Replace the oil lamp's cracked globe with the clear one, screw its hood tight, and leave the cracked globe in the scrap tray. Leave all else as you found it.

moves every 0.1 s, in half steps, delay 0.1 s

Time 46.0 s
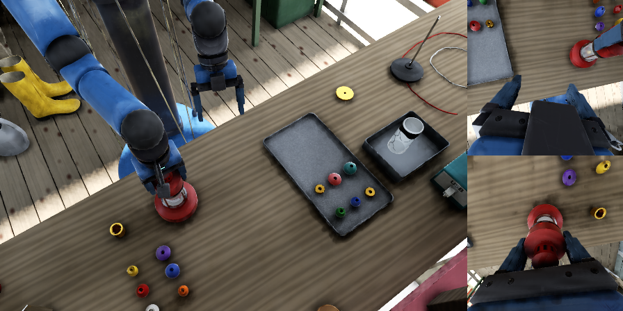C560 R454679335500600501413500450070e400632393 L486667376508591459402499479094e466649470

R500500500500546500500
R500500500500592500500
R500500500500606500500
R500500500500608500500
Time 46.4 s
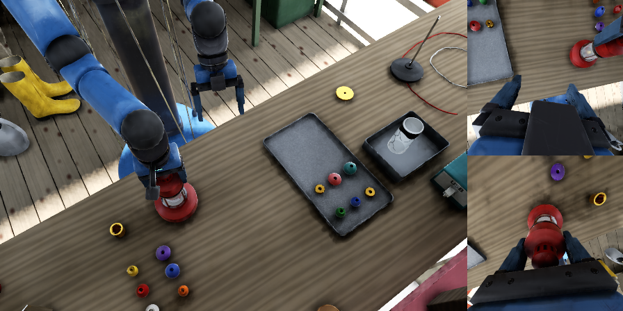C560 R454679335500600501401500483070e400632393 L486667376508591459402499479094e466649470

R500500500500608500500
R500500500500606502500
R500500500500606502500
R500500500500608500500
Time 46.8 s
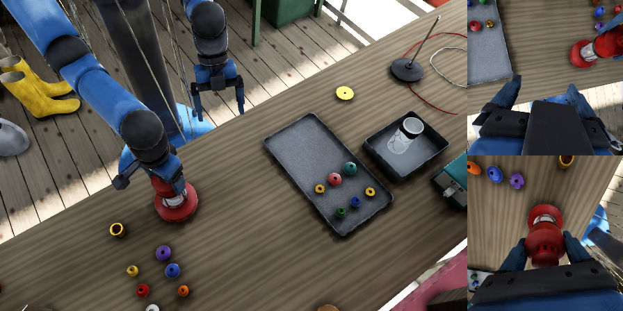C560 R454680335500600500421500561070e400632393 L486667376508591459402499479094e466649470

R500500500502608500500
R502500500502608500500
R502500500502608500500
R500500500502608500500
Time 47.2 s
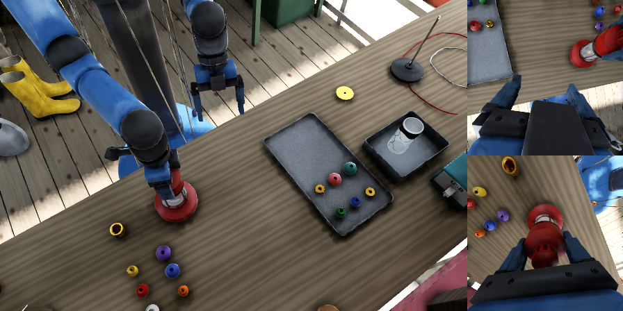C560 R454680335500600500493500600070e400633393 L486667376508591459402499479094e466649470

R500500500502606500500
R502500500502606500500
R502500500502608500500
R500500498502608500500
